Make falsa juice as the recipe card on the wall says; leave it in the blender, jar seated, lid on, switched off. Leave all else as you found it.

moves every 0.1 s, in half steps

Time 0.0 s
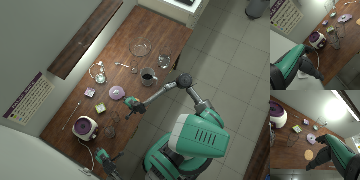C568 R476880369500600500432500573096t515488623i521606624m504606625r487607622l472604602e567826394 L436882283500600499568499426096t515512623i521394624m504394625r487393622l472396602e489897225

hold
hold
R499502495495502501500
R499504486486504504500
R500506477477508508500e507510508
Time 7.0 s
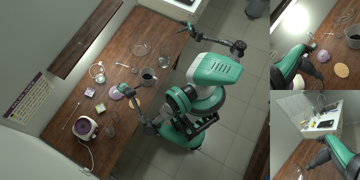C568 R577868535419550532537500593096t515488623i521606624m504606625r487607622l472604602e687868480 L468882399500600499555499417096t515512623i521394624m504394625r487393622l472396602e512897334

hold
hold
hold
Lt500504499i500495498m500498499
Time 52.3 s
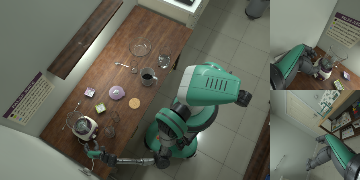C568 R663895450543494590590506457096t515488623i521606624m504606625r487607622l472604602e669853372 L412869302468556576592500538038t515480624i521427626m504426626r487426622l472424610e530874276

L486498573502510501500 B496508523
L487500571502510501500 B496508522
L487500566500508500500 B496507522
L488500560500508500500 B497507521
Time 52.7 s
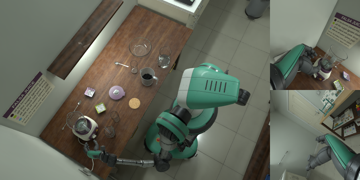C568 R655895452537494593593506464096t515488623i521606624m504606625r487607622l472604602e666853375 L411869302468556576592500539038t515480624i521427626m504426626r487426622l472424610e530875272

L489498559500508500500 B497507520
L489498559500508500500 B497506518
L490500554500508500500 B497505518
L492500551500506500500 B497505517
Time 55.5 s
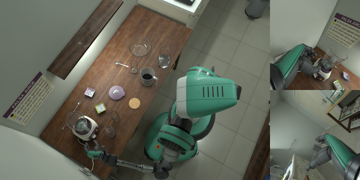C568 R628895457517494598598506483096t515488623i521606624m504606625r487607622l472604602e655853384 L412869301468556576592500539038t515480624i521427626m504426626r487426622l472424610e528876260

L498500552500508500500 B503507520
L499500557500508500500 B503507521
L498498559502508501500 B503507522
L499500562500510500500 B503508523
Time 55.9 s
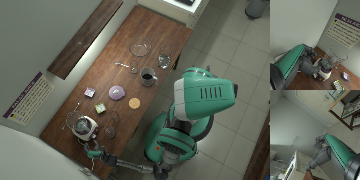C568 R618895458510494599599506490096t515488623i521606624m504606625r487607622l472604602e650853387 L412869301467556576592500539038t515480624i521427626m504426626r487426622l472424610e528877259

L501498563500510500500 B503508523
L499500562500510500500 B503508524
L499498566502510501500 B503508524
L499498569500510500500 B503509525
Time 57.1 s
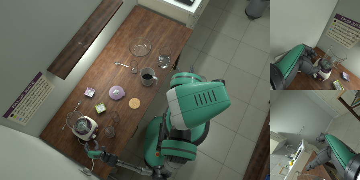C568 R584895457488494599599506512096t515488623i521606624m504606625r487607622l472604602e631853394 L412869301467556576592501539038t515480624i521427626m504426626r487426622l472424610e526879254

L498500568500510500500 B504509525
L499500566500510500500 B503509525
L500498564500510500500 B503508524
L500498560500510500500 B503508524
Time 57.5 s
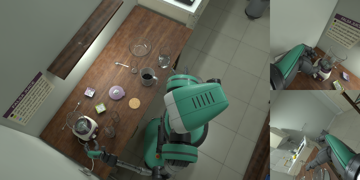C568 R574895455482494598598506518096t515488623i521606624m504606625r487607622l472604602e624853396 L412870301467556576592500539038t515480624i521427626m504426626r487426622l472424610e525880253

L500496560500508500500 B503508523
L498498559500508500500 B503508522
L498500556500508500500 B503507521
L500500553500508500500 B503507520
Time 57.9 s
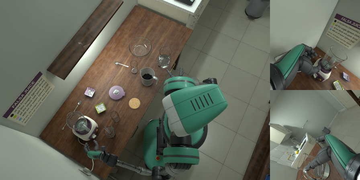C568 R564895453475494597597506525096t515488623i521606624m504606625r487607622l472604602e618853396 L412870300467556576592500540038t515480624i521427626m504426626r487426622l472424610e525880253

L501498551500508500500 B503506519
L500498548500508500500 B502506518
L498498543500506500500 B502506517
L499498541500506500500 B502506515
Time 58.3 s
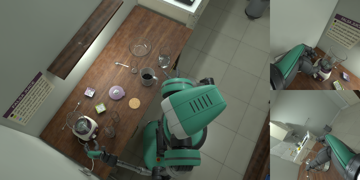C568 R556895450470494595595506530096t515488623i521606624m504606625r487607622l472604602e614853397 L412869300467556576592500540038t515480624i521427626m504426626r487426622l472424610e525880252

L501500535500506500500 B502505514
L499500534500506500500 B502504512
L499498530 B502504511
L500498528500504500500 B502503510
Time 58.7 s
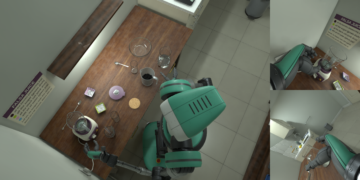C568 R551895448467494594594506533096t515488623i521606624m504606625r487607622l472604602e610853397 L412869300467556576592500540038t515480624i521427626m504426626r487426622l472424610e525880252

L499500522 B501503509
L500500516 B501502507
L500498512502502501500 B500502505
L501500510 B500501503
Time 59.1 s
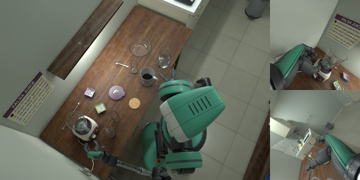C568 R548895447466494594594506535096t515488623i521606624m504606625r487607622l472604602e608853397 L412869300467556576592500540038t515480624i521427626m504426626r487426622l472424610e525880252

L500500507 B500501502
hold
hold
hold
Rt504502501i500502499
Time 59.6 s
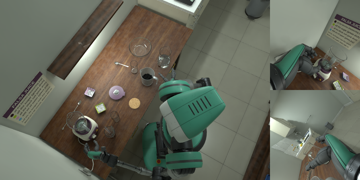C568 R548895447465494594593506535096t515488623i521606624m504606625r487607622l472604602e608853397 L412869300467556576592500540038t515480624i521427626m504426626r487426622l472424610e525880252

Rt531521502i501510496m500507499r500502499
Rt555551491i503526485m500518496r499512496l498503498
Rt554578471i505533477m500534487r497520491l494509493
Rt519587454i505527478m500532484r496532480l490515487
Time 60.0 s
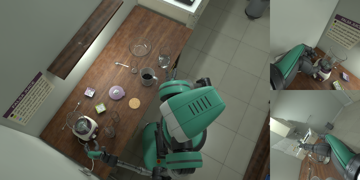C568 R548895447465494594593506535068t578550606i525632609m504634617r485623615l468608600e608853397 L412869300467556576592500540038t515480624i521427626m504426626r487426622l472424610e526880252

Rt488566461i503517483m500525483r496524483l490517483
Rt480536478i501507492m501513489r498513488l494511489
Rt488513492i500500499m501504496r499501498l498502497
Rt494504499i499484511m500492506r500496503l499500499
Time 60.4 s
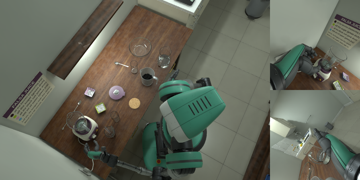C568 R548895447465494594593506535029t561601576i526639603m505651605r483641601l461620589e608853397 L412869300467556576592500540038t515480624i521427626m504426626r487426622l472424610e525880252

Rt500499502i498462513m500468515r501481512l501492506
Rt502497503i497452505m500447511r503458513l504475511
Rt501497503i498459493m500449501r503449504l506459506
Rt501498501m500467492r503461494l505461497
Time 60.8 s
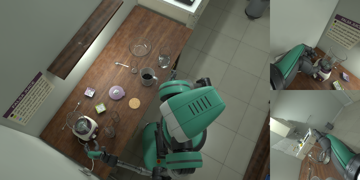C568 R548895447465494594593506535000t561598579i523585608m504593616r486591613l466584599e608853397 L412869300467556576592500540038t515480624i521427626m504426626r487426622l472424610e525880252

Rt503498500i500491495r501481493
Rt504497501i500498498r500493495
Rl501496497
R497510501l501498498
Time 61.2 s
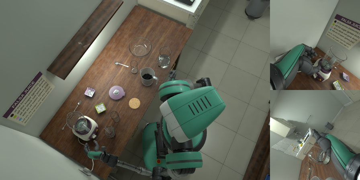C568 R548895447465494594593506535000t564596580i523580605m505585611r486579606l468570592e608853397 L412869300467556576592500540038t515480624i521427626m504426626r487426622l472424610e525880252

R493530500r500499500e488526481
R487556499500502500500e476544477
R482576499500504500500e462556482
R479588500e451558488
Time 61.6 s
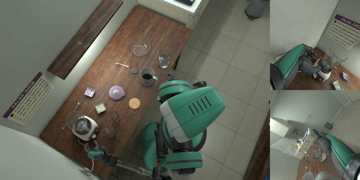C568 R545907447467493594594506533000t565595580i523580605m505585611r486578606l468569591e603861394 L412869300467556576592500540038t515480624i521427626m504426626r487426622l472424610e525880252

R479590500498504499500e450556487
R482580499e451548488
R485564498
R491542499
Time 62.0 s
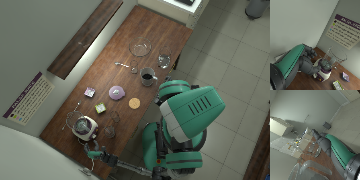C568 R542923448468493595595506532000t565595580i523580605m505585611r486578606l468569591e593871392 L412869300467556576592500540038t515480624i521427626m504426626r487426622l472424610e525880252

R496520500
hold
hold
R500500500500502500500
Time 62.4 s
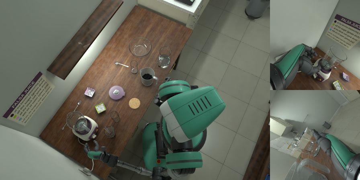C568 R542924448468494595595506532000t565595580i523580605m505585611r486578606l468569591e591872391 L412869300467556576592500540038t515480624i521427626m504426626r487426622l472424610e525880252

hold
hold
R483500506500502500500
R465500512500504500500
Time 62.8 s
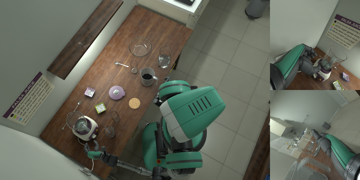C568 R541924448470494595595506531000t565595580i523580605m505585611r486578606l468569591e590873391 L412869300467556576592500540038t515480624i521427626m504426626r487426622l472424610e525880252

R451502518500506500500
R445502519
R447502520e458518513
R455500518500502500500e464514514
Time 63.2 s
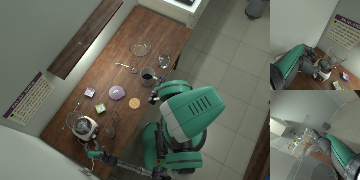C568 R529925453473493596596506528000t565595580i523580605m505585611r486578606l468569591e582878393 L412869300467556576592500540038t515480624i521427626m504426626r487426622l472424610e526880252

R466500515
R472500512
hold
R492498502
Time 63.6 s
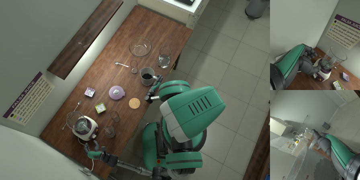C568 R525925455473493596596506527000t565595580i523580605m505585611r486578606l468569591e577880394 L412869300467556576592500540038t515480624i521427626m504426626r487426622l472424610e525880252

hold
R500500500
Ri500492496m500491496r501492496l501493497
Ri499487493m500485492r501487492l501489493
Ri499487493m500486492r501487492l501490493
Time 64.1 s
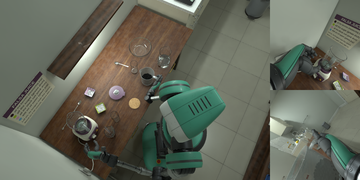C568 R525925455473493596596506527000t565595580i523573601m505576607r487570602l469562588e577880394 L412869300467556576592500540038t515480624i521427626m504426626r487426622l472424610e525880252

Ri500489492m500488491r501489491l501492492
Ri500491491m500489490r500490490l501493492
Ri500492490m500491489r500492490l501494491
Ri500493490m501492489r500493489l500500501
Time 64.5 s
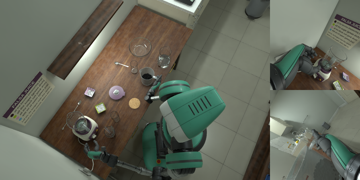C568 R525925455473493596596506527000t565595580i522560589m504561594r488557589l470552577e577880394 L412869300467556576592500540038t515480624i521427626m504426626r487426622l472424610e525880252

Ri500494490m501494489r500494489
Ri500494489m500493488r500494489
Ri500494489m500493488r500494488
Ri500495489m500494488r500495488
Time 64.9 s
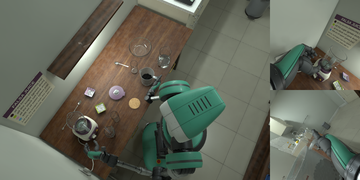C568 R525925454473493596596506527000t565595580i522553577m505553581r488550577l470554581e577880394 L412869300467556576592500540038t515480624i521427626m504426626r487426622l472424610e525880252

Ri500501500m499500500r501500500l500499499
Rt498501500i500500499m500500499r500500499l500499498
Ri500500498m500500498r500500499l500498498
Rt497502499i500500497m501500497l500498497
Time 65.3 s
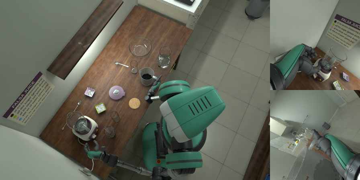C568 R525925455473493596596506527000t564596580i522550571m505550574r488547570l470553579e577880394 L412869300467556576592500540038t515480624i521427626m504426626r487426622l472424610e525880252

Rt497502499i500500496m500500496r500500497l501498497
Ri500500496m500500496r500500497l501498497
Rt498501500m500500496r500500497l500498497
Rt501499500i500500495m500500495r500500496
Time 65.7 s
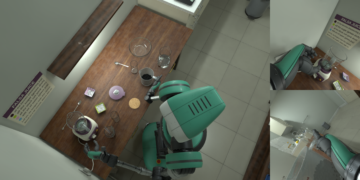C568 R525925455473493596596506527000t562597579i522549568m505550569r488547566l471551575e577880394 L412869300467556576592500540038t515480624i521427626m504426626r487426622l472424610e525880252

Rt503498501m500500495r500500496l500499498
Ri501500495m500501495r500500496l500499498
Rm500501495r500501496l500499498
Ri500501496m500501495l500499498
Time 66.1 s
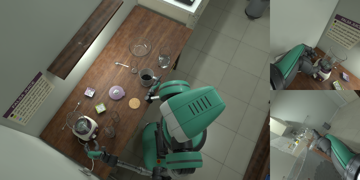C568 R525925455473493596596505527000t565596580i523548565m505549565r488548562l471550573e577880394 L412869300467556576592500540038t515480624i521427626m504426626r487426622l472424610e525880252

Ri500501496m500501495r499501496l500499498
Ri500501496m500501495l500499498
Ri500501496m500501495l500499498
Ri500501496m500501495r500501496l500499498
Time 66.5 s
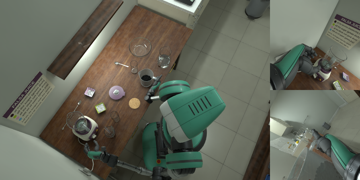C568 R525925455474492596596506527000t566595579i523548564m505548562r487548561l471549571e577880394 L412869300467556576592500540038t515480624i521427626m504426626r487426622l472424610e525880252

Ri500501496l500499498
R500498500m500501495l500499498
R498488499i501501496r500501496l500499498
R498472499l500499498
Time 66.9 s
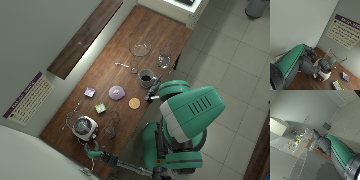C568 R525924455474493596596505527000t566595579i523547562m505546560r488547560l471547568e577880394 L412869300467556576592500540038t515480624i521427626m504426626r487426622l472424610e525880252

R500454500497498501500i500501496m500502496r500501496l500499498
R500442500i500501496m500502496r500501496l500499498
R500440500i500501496m500502496l500499498e531488490
R499448502i500501496m500502496r500501496l500500498
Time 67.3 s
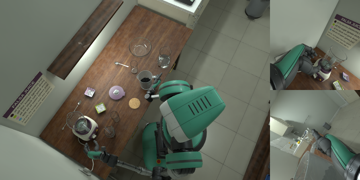C568 R524914455473494596596505528000t566595580i523546560m505546557r488546557l471546566e583877394 L412869300467556576592500540038t515480624i521427626m504426626r487426622l472424610e525880252

R500468500i500501496m500502496l500500498
Rm500502496r499501496l500500498
R500496500l500500498
Rr500501496l500500498
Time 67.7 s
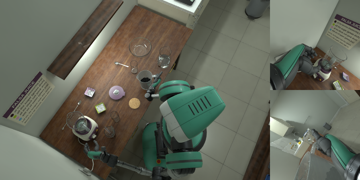C568 R524910455473493596596505528000t566595579i522544558m505545554r487545555l471547563e585876394 L412869300467556576592500540038t515480624i521427626m504426626r487426622l472424610e525880252

Rl500500498
Rl500500498
Rr500502496l500500498
Rl500500498
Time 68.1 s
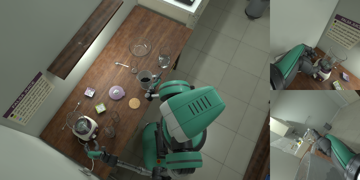C568 R525910455473493596596505528000t566595579i522544558m505545554r488545554l471547561e585876394 L412869300467556576592500540038t515480624i521427626m504426626r487426622l472424610e525880252

Rl500500498
Rl500500498
Rr499502496l500500498
Rl500500498
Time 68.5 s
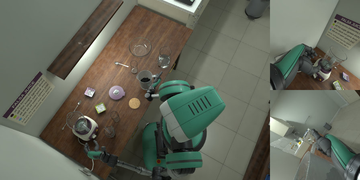C568 R524910455473493596596505528000t566595579i522544558m505545554r488544554l471547558e585876394 L412869300467556576592500540038t515480624i521427626m504426626r487426622l472424610e525880252

hold
R493494496500498500500r500502496l500500498
R475486488500492496500
R456476477502484492500
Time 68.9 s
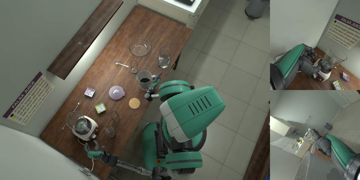C568 R522909454470493595595503530000t566595579i522544558m505545553r488544553l471547557e584876394 L412869300467556576592500540038t515480624i521427626m504426626r487426622l472424610e525880252

R437468468505478491500l500500498e491504499
R427462463507474488500e491506492
R422460460506472485500
R423458458506470485500e490506501
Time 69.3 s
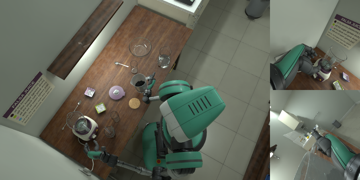C568 R508902446454492589589492545000t566595579i522544558m505544553r488544552l471547556e582877394 L412869300467556576592500540038t515480624i521427626m504426626r487426622l472424610e526880252

R422458460508470486500r500502496l500500498e490508494
R421456461508470486500
R419456460508470486500
R419456460507472483500
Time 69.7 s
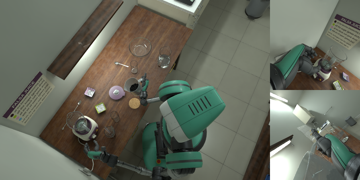C568 R490893438437493577576479561000t566595579i522544558m505544553r488544552l471546555e579879395 L412869300467556576592500540038t515480624i521427626m504426626r487426622l472424610e525880252

R421458461507472483500
R421458461506470485500e477500528
R420458463506470485500e473498531
R420456463506470485500e471500527
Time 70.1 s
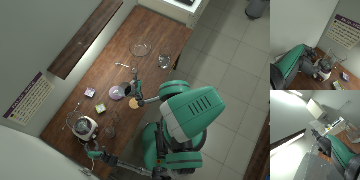C568 R473885430422498563560467573000t566595579i522544558m505544553r488544552l471546555e574879400 L412869300467556576592500540038t515480624i521427626m504426626r487426622l472424610e525880252

R420456463506472485500e470500524
R418456462507472483500e465502524
R418456462507472483500e464500523
R418456462506472485500e460502521
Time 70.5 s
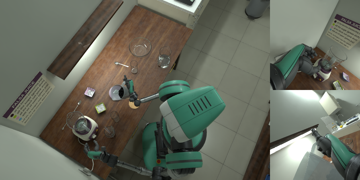C568 R458877423413503549543458580000t566595579i522544558m505544553r488544552l471546555e567880404 L412869300467556576592500540038t515480624i521427626m504426626r487426622l472424610e526880252

R418456462505474487500l500501498e455502518
R419456460505476487500
R420454454503482490500
R422456451502486492500
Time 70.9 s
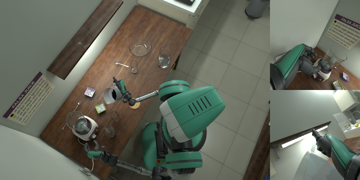C568 R441869414406509534525450583000t566595579i522544558m505544553r488544551l471546554e556881406 L412869300467556576592500540038t515480624i521427626m504426626r487426622l472424610e525880252

R425456445501488494500
R425458445502488492500
R425456445502486492500
R424456447503484490500e431496483
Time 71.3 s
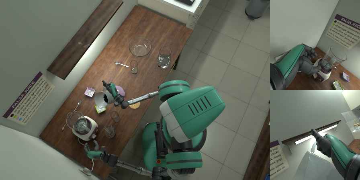C568 R425861404405513527516447583000t566595579i522544558m505544553r488544551l471546554e542883401 L412869300467556576592500540038t515480624i521427626m504426626r487426622l472424610e525880252

R424456447503482488500e432492486
R426456448503482488500e431490483
R424458447504480489500e432488482
R423456449504480489500e432482482
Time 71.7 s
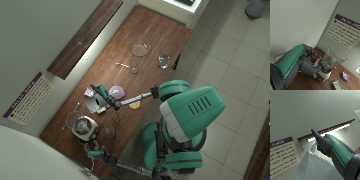C568 R409852393403519516503444583000t566595579i522544558m505544553r488544551l471546554e527881398 L412870300467556576592500540038t515480624i521427626m504426626r487426622l472424610e526880252

R423456449505480487500e432476482
R425456450504480486500e432472482
R427460454503480488500
R436464459504482489500
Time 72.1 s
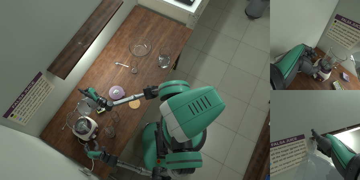C568 R391843381404527503486441579000t566595579i522544558m505544553r488544551l471546554e513875394 L412869300467556576592500540038t515480624i521427626m504426626r487426622l472424610e526880252

R450470467503486490500
R467478477502490492500
R485490489
hold
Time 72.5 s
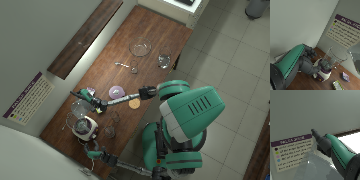C568 R383839376405531497478439576000t566595579i522544558m505544553r488544551l471546554e506871392 L412870300467556576592500540038t515480624i521427626m504426626r487426622l472424610e526880252

R502498501
hold
hold
R502494497504502498500
